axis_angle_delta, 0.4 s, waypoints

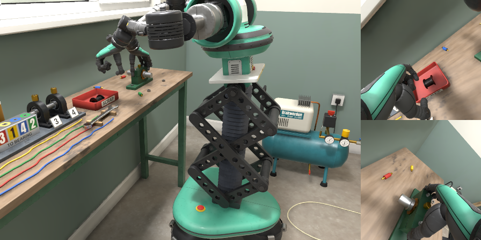R 470 -15 870, -1 -4 -100, 0 -100 4, 96, tips 15 -9 123, 22 114 119, 5 111 125, -12 104 122, -29 104 103. L 438 268 923, 1 0 -100, -100 0 -1, 30, tips 16 -16 107, 16 -78 107, 6 -44 74, -10 -40 66, -21 -39 59. Base. Camera -218 1233 1227, 32 -86 -40, -94 -35 1

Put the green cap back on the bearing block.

right position: 0.0 0.0 0.0; rotation: 0.22 0.97 -0.08 0.8; thumb: 0.0 -0.4 0.0; index: 0.0 0.3 -0.2; middle: 0.0 0.3 -0.2; ring: 0.0 0.4 -0.1; little: 0.0 0.3 -0.2
left position: -0.1 0.0 0.0; gripper: 3.0; thumb: 0.0 0.0 0.0; index: 0.0 0.0 0.0; middle: 0.0 0.0 0.0; ring: 0.0 0.0 0.0; little: 0.0 0.0 0.0
base: 0.0 0.1 0.0
